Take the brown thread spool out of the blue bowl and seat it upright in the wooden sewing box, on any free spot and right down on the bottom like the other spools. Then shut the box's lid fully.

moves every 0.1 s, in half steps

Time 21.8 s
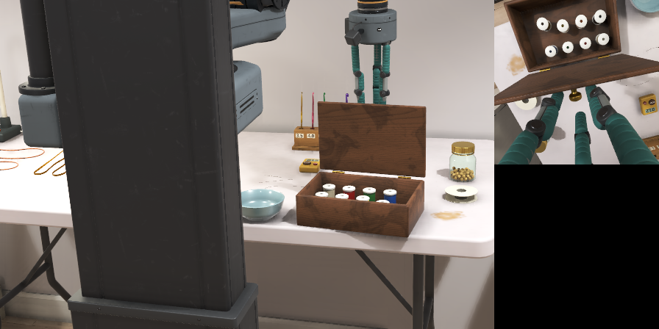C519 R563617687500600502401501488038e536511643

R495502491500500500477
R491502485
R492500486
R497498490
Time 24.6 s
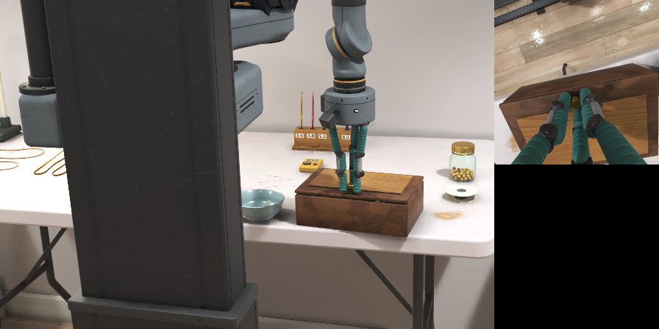C519 R546649647500600500401500488017e542516641

hold
R499502498
R499504498
hold
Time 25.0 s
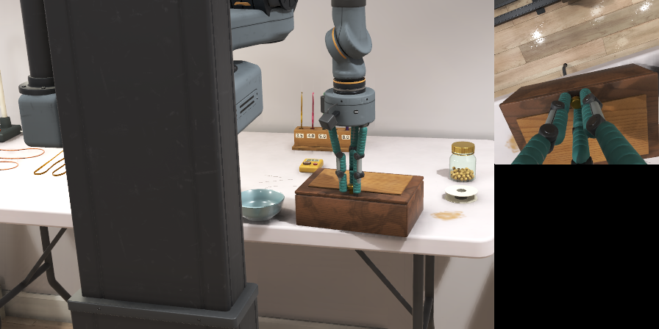C519 R546649647500600500401500488017e542517641

hold
R500500500
hold
hold
hold
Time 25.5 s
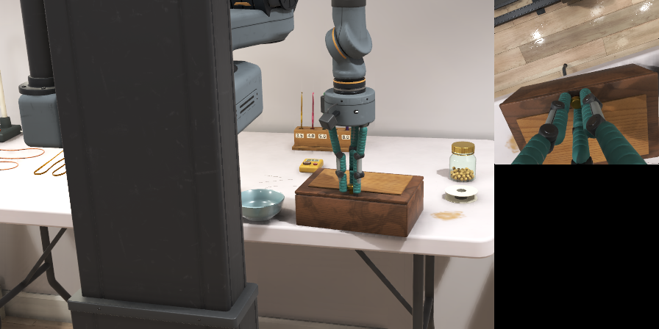C519 R546649647500600500401500488017e542517641

R500500500500500500510
hold
hold
hold
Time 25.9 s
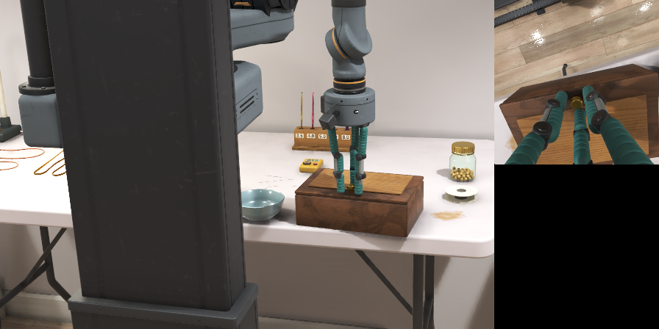C519 R546649647500600500401500488027e542517641

hold
hold
R500486500500500500540
R499468498500500500540
R499446498500500500540
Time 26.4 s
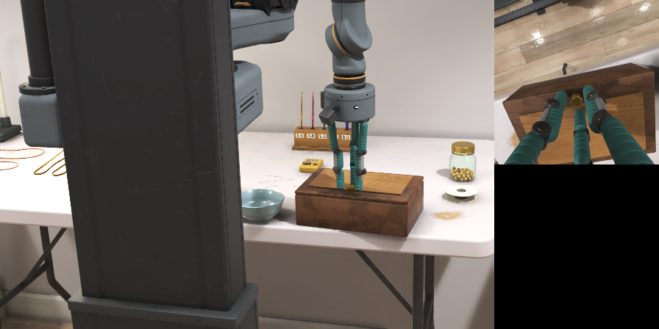C519 R546647647500600500401500488029e541513640

R499428498500500500540
R500420497498500501540
R502420499498500501533
R500422500
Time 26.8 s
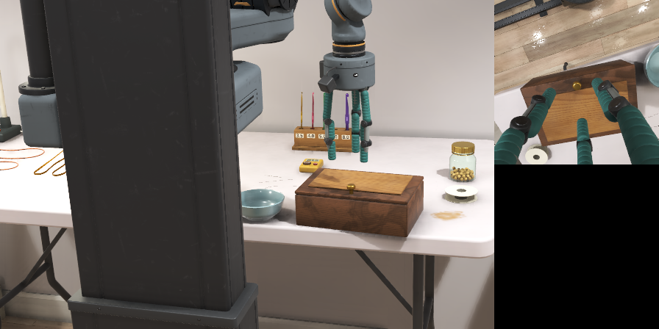C519 R546629646500600500401500488065e537498632

R500426500
R500442500
R500460500
R500480500
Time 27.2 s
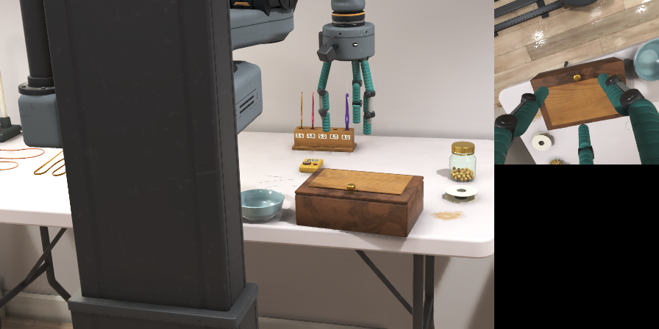C519 R546616646500600500401500488080e531488625

hold
hold
hold
hold
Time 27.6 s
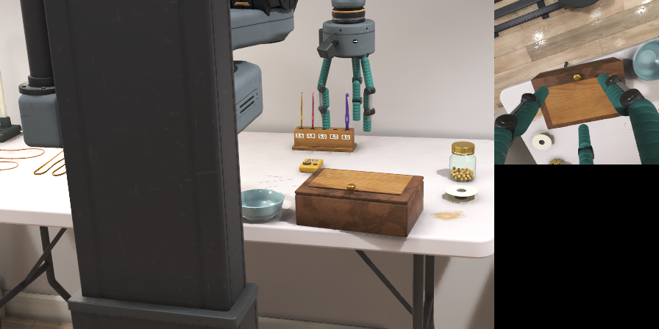C519 R546615646500600500401500488080e531488625

hold
hold
hold
hold
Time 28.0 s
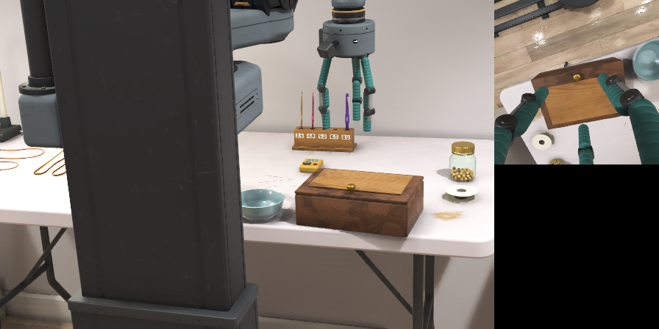C519 R546615646500600500401500488080e531488625

hold
hold
hold
hold
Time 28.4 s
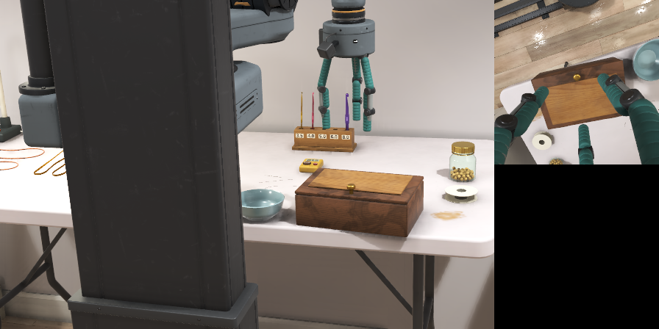C519 R546615646500600500401500488080e531488625

done
